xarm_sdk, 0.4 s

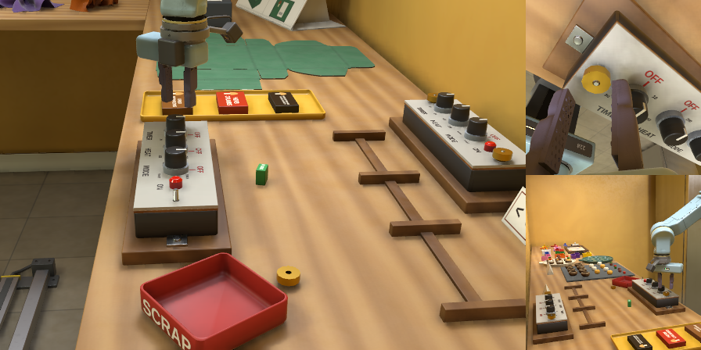R 577 132 103, 1 1 -100, 78 -62 0, 32. Camera 571 -777 398, 12 90 -42, 99 -12 3
arm.set_servo_cartesian([577.4, 132.0, 103.4, -179.9, -0.6, 51.7])
arm.set_gripper_position(379)

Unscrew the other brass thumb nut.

arm.set_servo_cartesian([570.1, 128.6, 81.6, -179.9, -0.6, 51.7])
